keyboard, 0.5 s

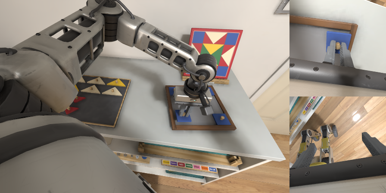R 377 195 -84, 0 100 0, 78 0 -63, 110. L 157 392 271, 0 100 0, -99 0 10, 12. Base. Head 39 47. Camera 1254, 0 74 68, 100 0 0

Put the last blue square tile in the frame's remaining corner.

L> a1 f14 x12
